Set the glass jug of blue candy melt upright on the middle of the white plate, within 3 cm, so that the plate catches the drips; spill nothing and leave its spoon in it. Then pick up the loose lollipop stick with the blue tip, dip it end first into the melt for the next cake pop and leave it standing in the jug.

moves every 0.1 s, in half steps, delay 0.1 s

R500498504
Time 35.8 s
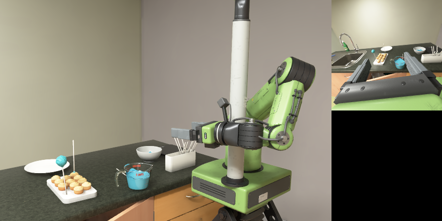C509 R515556513424507565565496576094e593512493

R498500501497498499500
R497502495495494498500
R492510481489488497500
R488520465483480493500
R488530448474472489500
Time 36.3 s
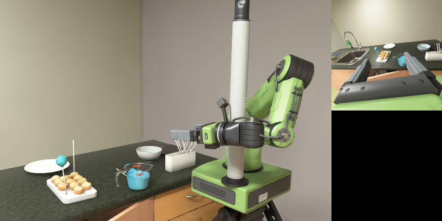C509 R513559510420512559560500580094e593511494

R492538430466466487500e474462528
R505542413456462481500e460452535
R521544396446460475500e453448544
R541538387438462470500e452448551
R562528387435466464500
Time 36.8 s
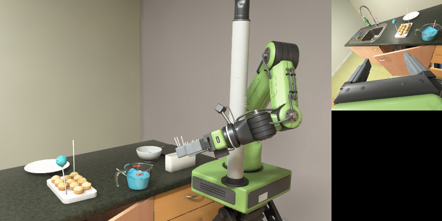C509 R515570486412543519533527590094e586500503

R579510394434470463500
R593496402436474457500
R605480416440480453500
R611464431444484451500
R613452448451486451500
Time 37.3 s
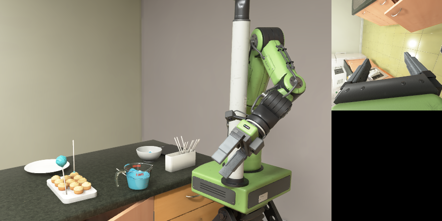C509 R539570458436569466532565569094e580488520

R613442466457488450500
R614434484462490450500
R611428499468490449500
R605424518476490452500
R599422535482490455500
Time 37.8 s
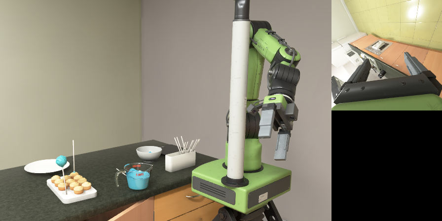C509 R569553452474571435558566548094e577481543

R591426555490490460500
R585432570494490464500e499506603
R573438585500490470500
R560446599506490477500
R547456609510492485500e500528600
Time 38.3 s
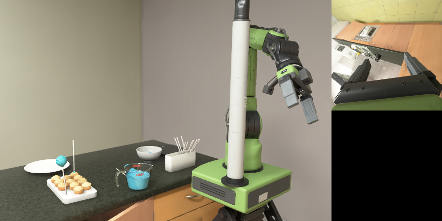C509 R592535469503570429573547550094e576481570

R530468615514494492500
R515476617515498499500
R501482615516500505500
R487488611516504509500
R477490605514508513500e491542564
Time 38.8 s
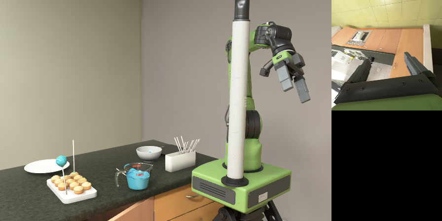C509 R597527500507577437573539556094e574491596

R467484604510514515500e497546563
R456478603508518514500
R446464597502524512500
R436450592493532508500
R429438579486538503500
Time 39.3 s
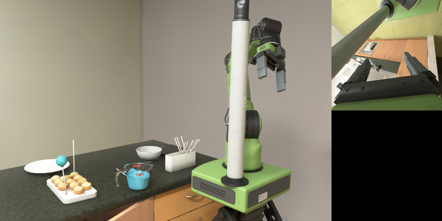C509 R586520527488579441577546545094e577505614

R423428564479542500500
R414424551478548496500
R404428541477552492500
R392440536483558489500
R381454537488564486500
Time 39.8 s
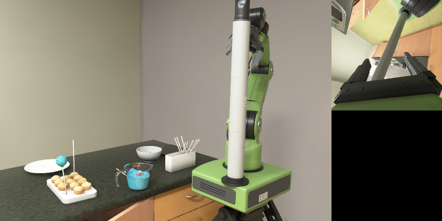C509 R562501543464568436589546499094e604514614

R379476541496568480500
R379500545505572472500
R384522547511570467500
R393540546514566463500
R402550546514562463500
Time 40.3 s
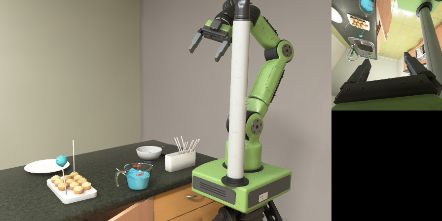C509 R531500554450580466579526445094e611495585

R411556546516556462500
R417560545516548462500
R420566541514542463500
R426566535511536467500
R433564532510528472500
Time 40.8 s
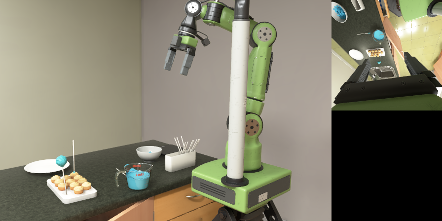C509 R507516566474596497554512416094e587481561

R438564529509522475460
R435574526509520475460
R431584524511518474460
R431590519512514475500e366536484
R432592516509510479460e377546491
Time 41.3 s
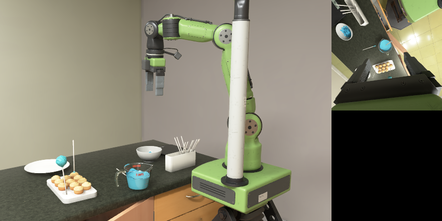C509 R488537573500600509538508408084e553482554

R437596514507506480473
R443596508506504481500
R445600503503500485500
R448602496502498487500
R453604493503496489500
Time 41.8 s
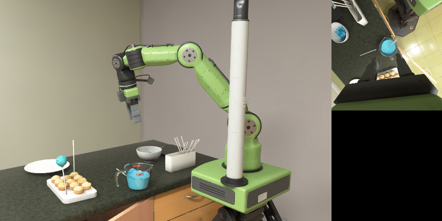C509 R471565575519597513536506407050e523498553

R458604489501496490500
R462604484500494491500
R465598482499494494500
R473586480498494496500
R481572481498494496500
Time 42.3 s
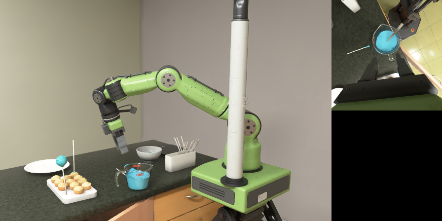C509 R459594572528595515540502408050e505519553

R487556484497494499500
R492542489497496499500
R496526493
R499516494
hold
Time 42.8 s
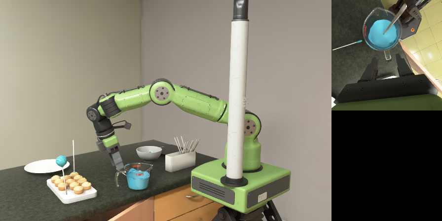C509 R456607569529595514543500410050e499530553

R504498498500498500500
hold
hold
hold
hold
R504496500
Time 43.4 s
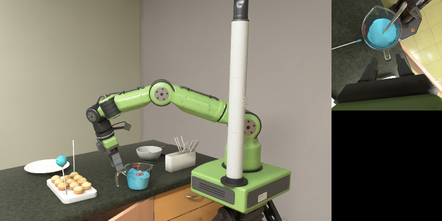C509 R456608569529595514544500410050e499531552

R507494501
hold
hold
hold
R508506502
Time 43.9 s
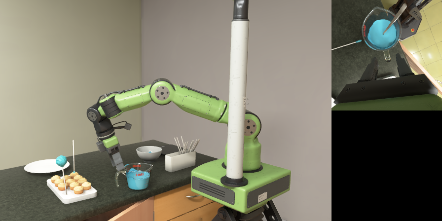C509 R456607569529595514544500410050e499530552

R514516504500498500500
R520528507500496500500
R523536508500496500500
R520536507
R515532506501498502500
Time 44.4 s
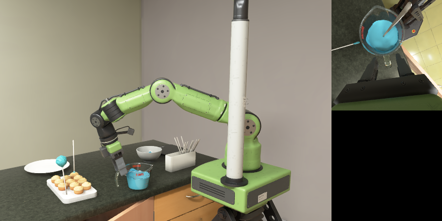C509 R460614570529594515546500411050e499530554

R512526505
R511518503
R507508501
hold
hold
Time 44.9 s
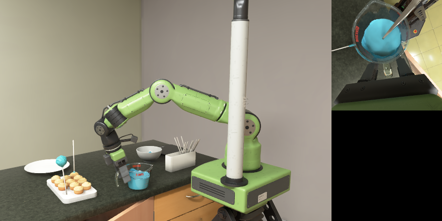C509 R462620571529595516547500412050e499530556

R503498501498500501460
R503498501498500501460
R503496501500500500460
hold
R504498500500500500460
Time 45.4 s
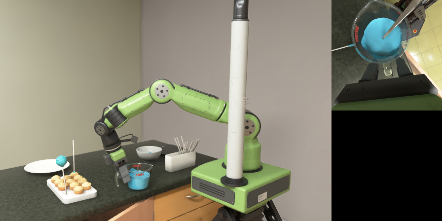C509 R462620571529595515547500412040e499530557

hold
hold
hold
hold
hold
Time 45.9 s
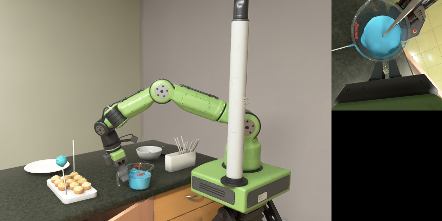C509 R462620571529595515547500412016e499530557

hold
hold
hold
hold
R503492501
R503486501
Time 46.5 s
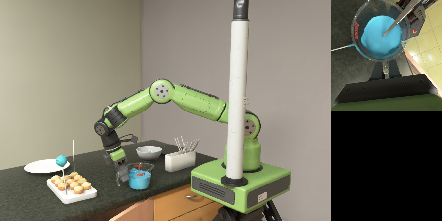C509 R462620571529595515547500412016e499530557

R503474501
R504462500
R506458499
R506456499
R504466500
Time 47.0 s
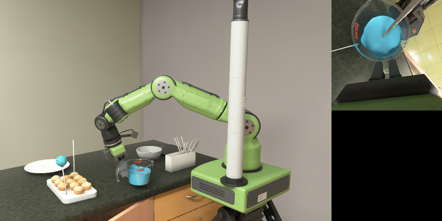C509 R462615571528595514547500412016e501526557

R504478500
hold
R504490500503500496500
hold
R504494500503500496500
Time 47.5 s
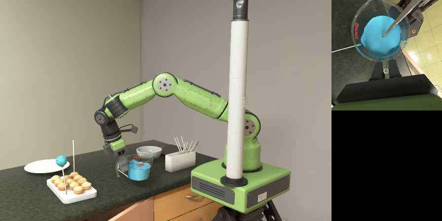C509 R461611571528595514547500412016e501524556

hold
R506492499503500496500
R506492499
hold
hold
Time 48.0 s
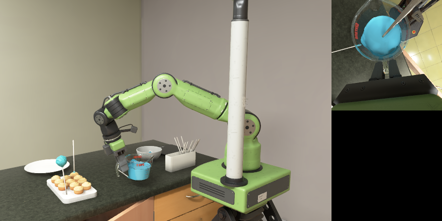C509 R462611571529595515547500412016e501525555

hold
R507494501
hold
hold
hold
R503492505503496496500
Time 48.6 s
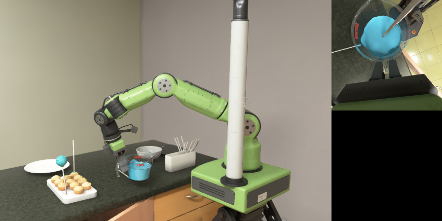C509 R462611571529595515547500412016e501525556

R501488511503488496500
R495486516501478497500
R490482524501472497500
R488480529501468497500
R488480529501466497500
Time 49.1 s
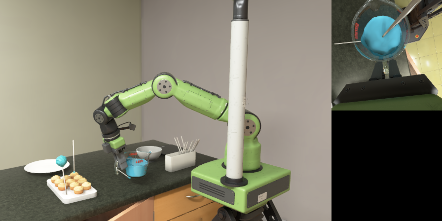C509 R459609576526595520562500422016e501525554

R487480527502464499500
R487478527504464498500
R487478527503464496500
R486478528501464497500
R486478528502464499500
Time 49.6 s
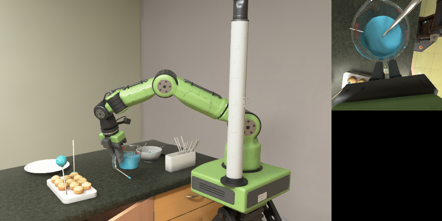C509 R454605583518595527586499449016e502523554

R487478527504466500500
R487476527504466498500
R486476525504464498500
R485476526504464500500
R486476525503464501500
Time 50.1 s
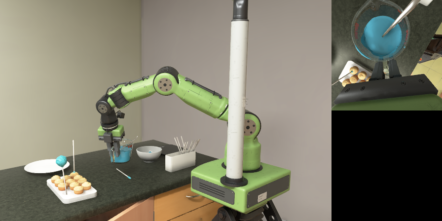C509 R449601591507595531598499481016e503521555

R486474528503464501500
R486474528504466500500
R486474525504466500500
R486474524504464500500e506492519
R486474524503464501500e506492524
